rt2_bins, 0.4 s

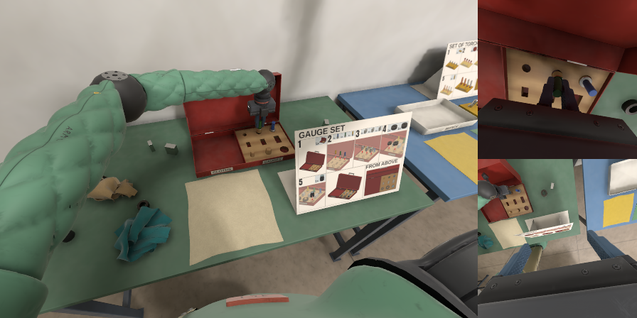R 625 -637 648, 0 0 -100, 0 -100 0, 110. L 816 -298 72, 0 0 -100, 0 -100 0, 15. Base. Head -14 49. Camera 140 -29 665, 63 -16 -76, -25 -97 0

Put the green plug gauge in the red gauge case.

0 128 128 128 128 128 128 0 128 128 121 128 128 128 232 128 128 128 128 128
